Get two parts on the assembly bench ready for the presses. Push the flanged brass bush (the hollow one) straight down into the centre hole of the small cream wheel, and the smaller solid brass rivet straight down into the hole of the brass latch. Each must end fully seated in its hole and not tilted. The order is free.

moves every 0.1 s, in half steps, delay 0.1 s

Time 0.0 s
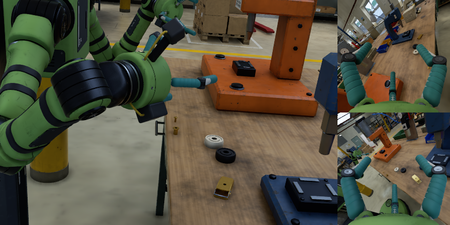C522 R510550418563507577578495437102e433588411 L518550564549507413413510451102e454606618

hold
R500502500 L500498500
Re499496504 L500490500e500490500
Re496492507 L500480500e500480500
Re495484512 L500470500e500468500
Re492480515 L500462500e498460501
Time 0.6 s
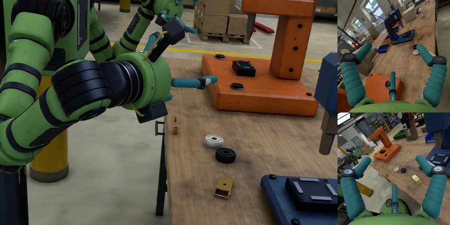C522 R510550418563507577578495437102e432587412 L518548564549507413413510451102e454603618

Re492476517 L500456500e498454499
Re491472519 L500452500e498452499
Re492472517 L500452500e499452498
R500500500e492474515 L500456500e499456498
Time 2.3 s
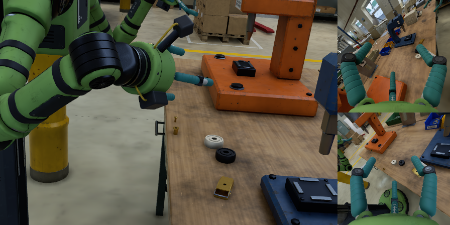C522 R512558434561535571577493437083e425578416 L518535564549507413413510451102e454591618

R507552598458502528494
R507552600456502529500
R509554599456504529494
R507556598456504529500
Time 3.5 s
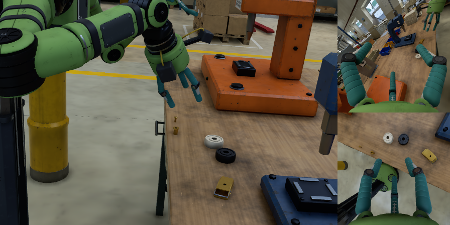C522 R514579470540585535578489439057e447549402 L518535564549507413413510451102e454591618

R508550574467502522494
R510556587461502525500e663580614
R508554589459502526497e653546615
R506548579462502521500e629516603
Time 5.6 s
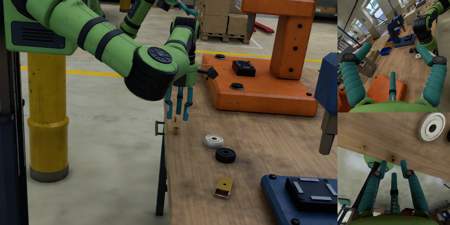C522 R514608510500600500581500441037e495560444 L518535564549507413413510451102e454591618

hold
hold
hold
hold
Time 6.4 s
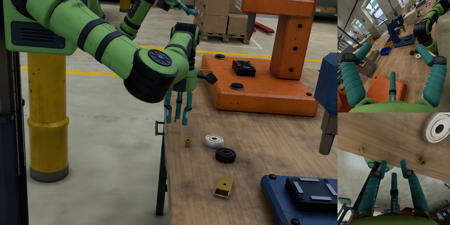C522 R515610510500600500581500441037e494560442 L518535564549507413413510451102e454591618

R530490429
R526500437
R521510450
R512512470
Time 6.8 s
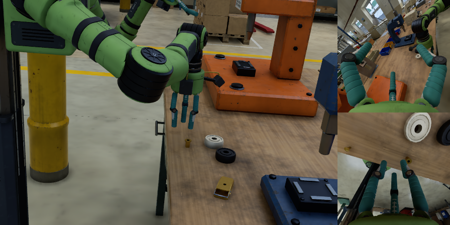C522 R519609499500600500581500441037e491558435 L518535564549507413413510451102e454591618

hold
hold
hold
R500500500
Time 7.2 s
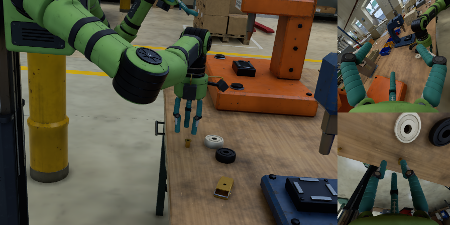C522 R520610497500600500581500441037e490558433 L518535564549507413413510451102e454591618

hold
R501500498
R506500490
R509502481
R511506474
R509512474
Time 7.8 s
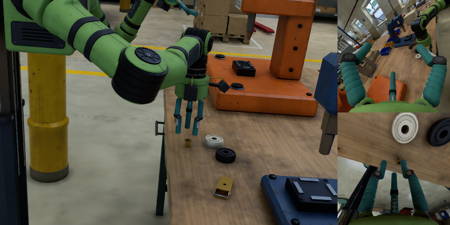C522 R521610494500600500581500441037e489557432 L518535564549507413413510451102e454591618

R507518481
R504520491500502500491
R501522498
R500520500
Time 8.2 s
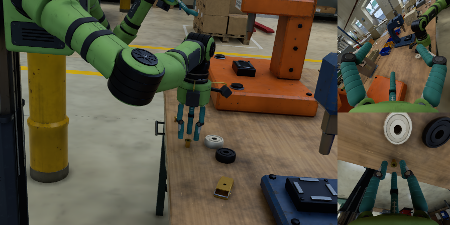C522 R522613492500600500580500440028e488558431 L518535564549507413413510451102e454591618

R500518500
R500514500
hold
hold
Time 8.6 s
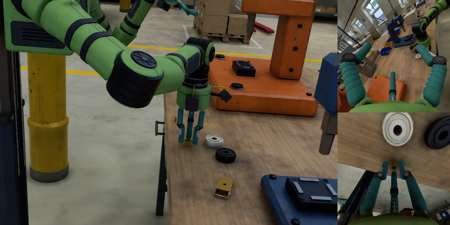C522 R522615492500600500580500440028e488559431 L518535564549507413413510451102e454591618

R500502500
hold
hold
R500500500500500500484
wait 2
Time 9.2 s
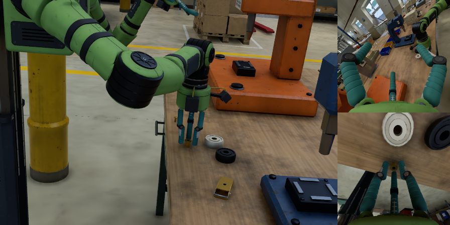C522 R522616492500600500580500440019e488559431 L518535564549507413413510451102e454591618

hold
R502486499
R502460501
R516432504
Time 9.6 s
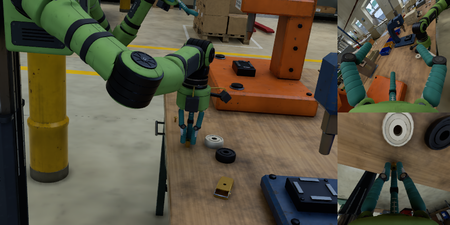C522 R522615492500600500580500440017e488559431 L518535564549507413413510451102e454591618

R536412511
R562420520500498500500
R585448528
R589482527
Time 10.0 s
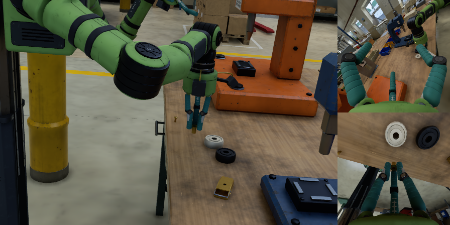C522 R528603494500600500580500441017e494553435 L518535564549507413413510451102e454591618

R575512523
R549522513
R525518508499500498500
hold
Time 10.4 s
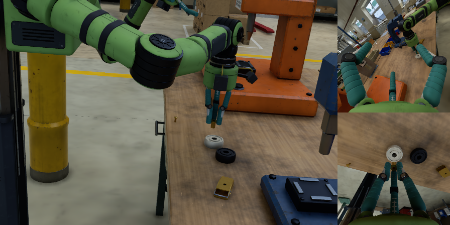C522 R539603497500600500581500441017e497553442 L518535564549507413413510451102e454591618

R502504501
hold
hold
hold
R499512498
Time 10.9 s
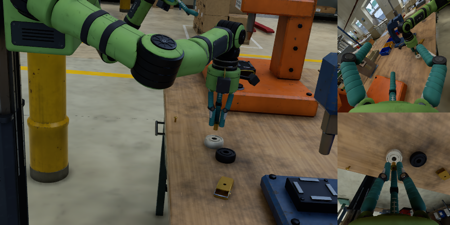C522 R540604498500600500581500441017e497553442 L518535564549507413413510451102e454591618

R499526498
R499534498
R499536498
R500532500
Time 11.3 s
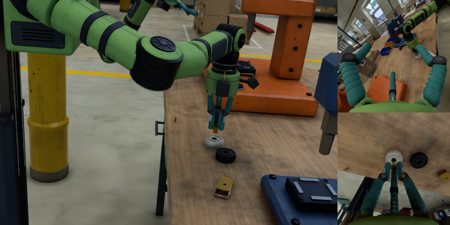C522 R540608497500600500581500441017e497555442 L518535564549507413413510451102e454591618

R500526500
R500520500
R500518500
R500516500
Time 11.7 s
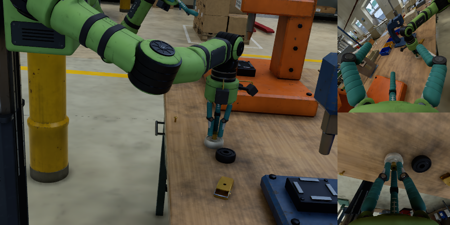C522 R540612497500600500581500441017e496556443 L518535564549507413413510451102e454591618

R500512500
R500508500
hold
hold
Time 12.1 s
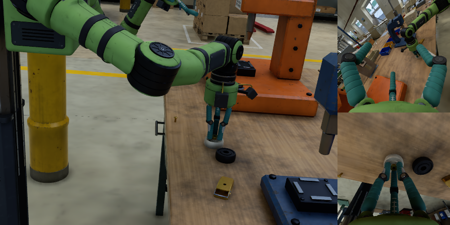C522 R540614497500600500581500441017e496557443 L518535564549507413413510451102e454591618

hold
R500500500500500500510
R500500500500500500507
hold
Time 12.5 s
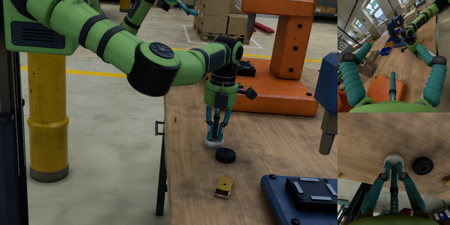C522 R540614497500600500581500441025e496557443 L518535564549507413413510451102e454591618

hold
R500498500
R500492500
R500486500
R500486500
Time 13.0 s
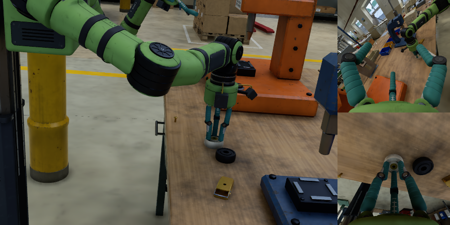C522 R540613497500600500581500441024e496557443 L518535564549507413413510451102e454591618

hold
hold
hold
R500500500500500500476
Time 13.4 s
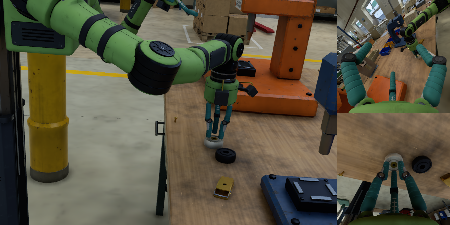C522 R540612497500600500581500441024e496556443 L518535564549507413413510451102e454591618

hold
hold
hold
hold
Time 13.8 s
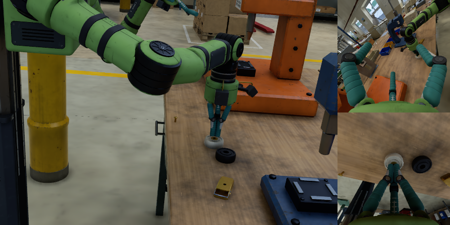C522 R540612497500600500581500441002e496556443 L518535564549507413413510451102e454591618

R500508500
R500514500
R500518500
R500518500
hold
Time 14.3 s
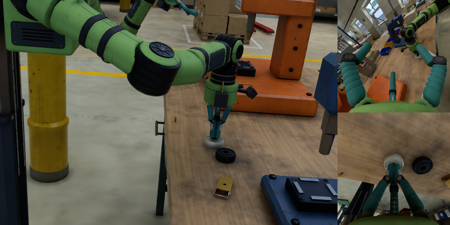C522 R540614497500600500581500441002e496557443 L518535564549507413413510451102e454591618

hold
hold
hold
R495484505501500498508
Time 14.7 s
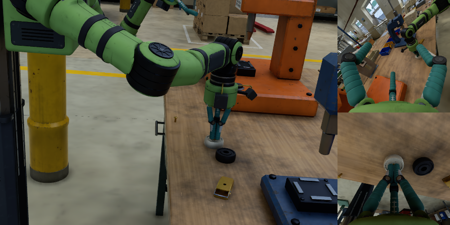C522 R540614497500600500581500441002e496557443 L518535564549507413413510451102e454591618

R488464516502500493518
R474448541505500482500
R457446568509500474514
R440462590511500478500
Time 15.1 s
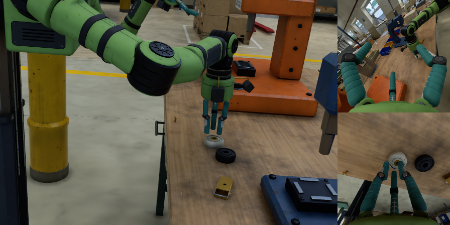C522 R537608502508600502581495441031e496556442 L518535564549507413413510451102e454591618

R429478601
R424492607505500496500
R424500607503500503500
R424508600497500513500
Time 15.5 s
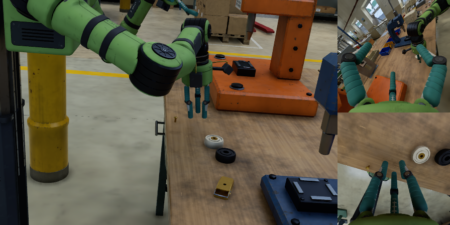C522 R525606519513599506580493441031e498559449 L518535564549507413413510451102e454591618

R430514590491500521500
R445524570490500524500
R462532548491500519500
R480526524
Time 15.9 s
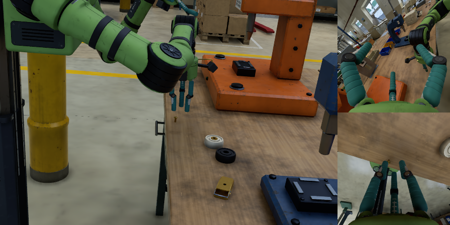C522 R516609531502600501580499441031e500561462 L518535564549507413413510451102e454591618

R489516511
hold
hold
hold
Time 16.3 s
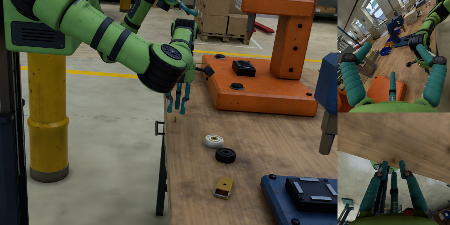C522 R514611532500600500581500441031e500562464 L518535564549507413413510451102e454591618

hold
R502510499498498501500
R502518499498498501492
R502528499
R501530502
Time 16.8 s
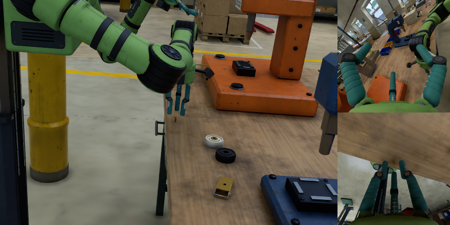C522 R515613532500600500581500441023e500563465 L518535564549507413413510451102e454591618

R501526502
R500518500
R500510500
hold
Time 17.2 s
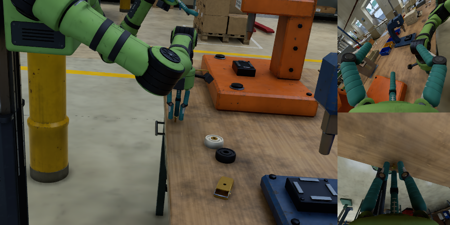C522 R515616532500600500581500441023e499564465 L518535564549507413413510451102e454591618

hold
hold
R500500500500500500486
hold
hold
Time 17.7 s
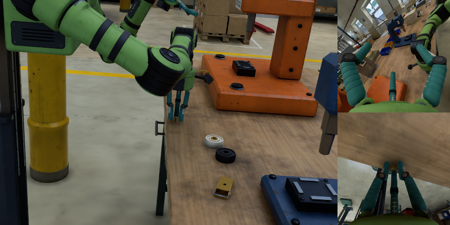C522 R515617532500600500581500441017e499564465 L518535564549507413413510451102e454591618

hold
R500496500
R501470496501500498497
R504440486503500495500
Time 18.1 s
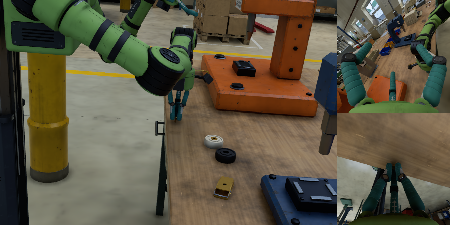C522 R515616532500600500581500441010e499564465 L518535564549507413413510451102e454591618

R515418456508500485500
R525414425514500475500
R534434393517500464500
R542460374517502456500
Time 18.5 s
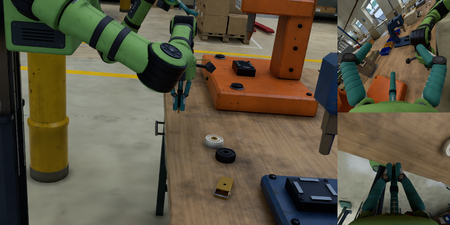C522 R517605525508600504581496441010e499559452 L518535564549507413413510451102e454591618

R543480365513502451500
R543492363509502450500
R542494361500502454500
R542498360494502462500
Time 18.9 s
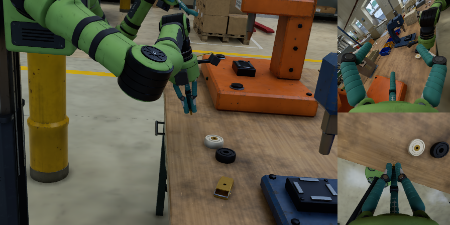C522 R524601505534593511577479439010e487556428 L518535564549507413413510452102e454591618

R542498355485504477500
R541500351482504495500
R539500352480504516500
R536502355483504534500
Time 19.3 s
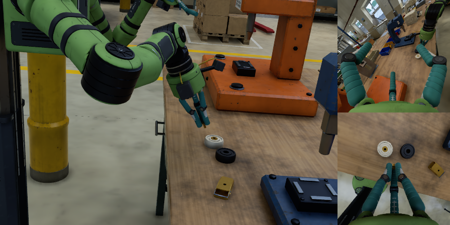C522 R530601482545589504573466440010e475551415 L518535564549507413413510452102e454591618

R533500358488504545500
R531502360494502552500
R530508363500502552500
R528518372503500549500
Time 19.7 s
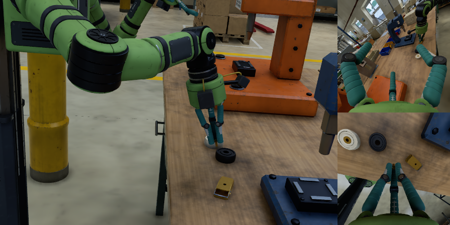C522 R536601459522597497578480441010e473545412 L518535564549507413413510451102e454591618

R522532400504500538500
R514540432505500526500
R508534462502500514500
hold
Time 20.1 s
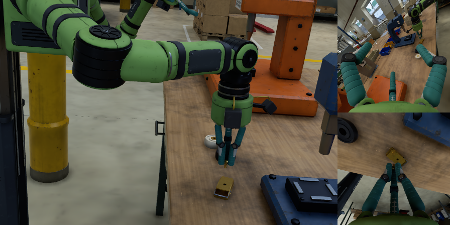C522 R539606444502600500580499440010e475546413 L518535564549507413413510451102e454591618

hold
R499504498500500500500
hold
hold
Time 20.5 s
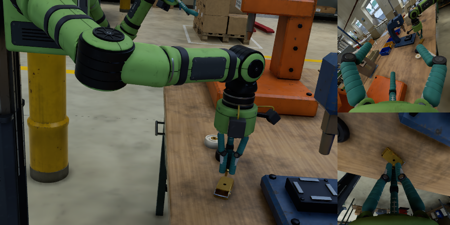C522 R539608442500600500580500441010e476546414 L518535564549507413413510451102e454591618

R502508499
R502518499
R502524499
R502526499
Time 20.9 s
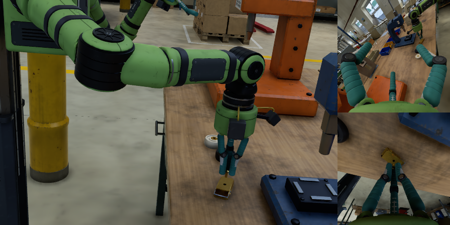C522 R540609442500600500580500441010e476547414 L518535564549507413413510451102e454591618

R502524499
R500522500
R500520500
R500518500
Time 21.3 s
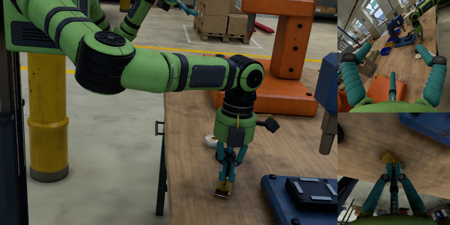C522 R540613442500600500580500441010e476548414 L518535564549507413413510451102e454591618

hold
R500508500
hold
hold
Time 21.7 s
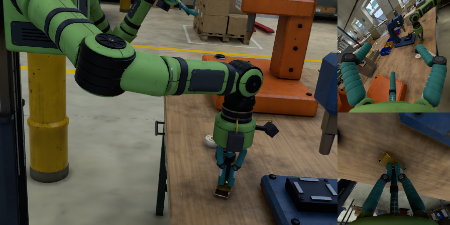C522 R540615442500600500580500441010e476549415 L518535564549507413413510451102e454591618

hold
R500500500500500500508
hold
hold
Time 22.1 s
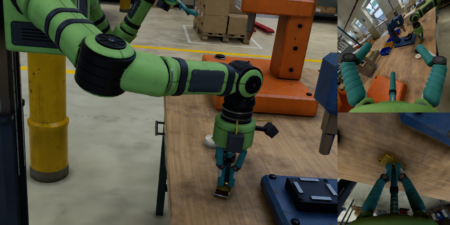C522 R540615442500600500580500441018e476549415 L518535564549507413413510451102e454591618

hold
R500498500
R500492500
R500484500
hold
R500490500
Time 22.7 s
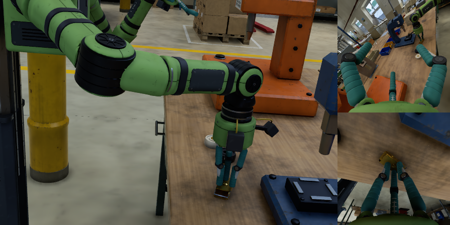C522 R540614442500600500580500441018e476548414 L518535564549507413413510451102e454591618

hold
hold
R500500500500500500482
hold
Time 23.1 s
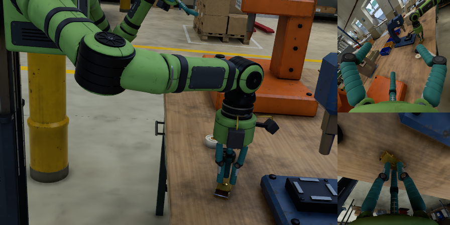C522 R540613442500600500580500441018e476548414 L518535564549507413413510451102e454591618

hold
hold
hold
R500506500
R500512500
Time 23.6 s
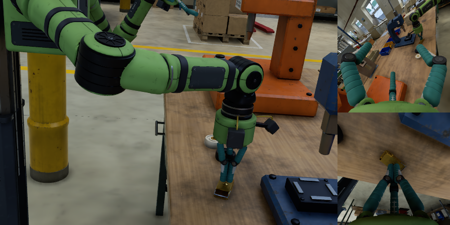C522 R540613442500600500580500441002e476548414 L518535564549507413413510451102e454591618

R500516500
R500516500
hold
hold
